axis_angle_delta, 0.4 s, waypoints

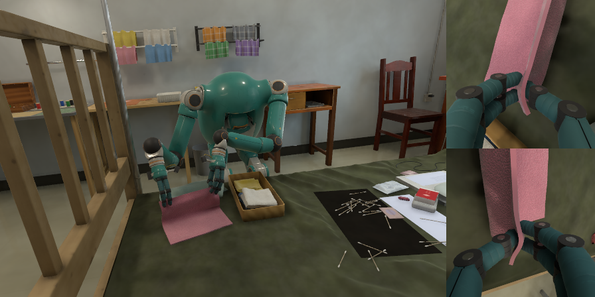R 557 -421 100, 52 12 -85, 82 19 53, 0, tips 0 -9 147, 12 5 147, -12 5 147. L 516 -229 98, 52 -31 -80, -83 -40 -39, 0, tips 0 7 147, 12 -6 147, -12 -7 147. Base. Camera 1448 -365 597, -93 19 -32, 22 97 -6

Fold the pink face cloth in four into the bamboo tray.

right position: 3.1 0.5 -2.1; rotation: -0.25 0.97 -0.02 8.4; gripper: 0.0; thumb: 0.0 1.3 -0.6; index: 0.0 -0.9 -0.4; middle: 0.0 -0.9 -0.4
left position: 3.0 0.9 -2.1; rotation: -0.22 0.86 -0.47 4.6; thumb: 0.0 -1.3 -0.6; index: 0.0 0.8 -0.3; middle: 0.0 0.9 -0.4
base: 0.0 0.0 0.0
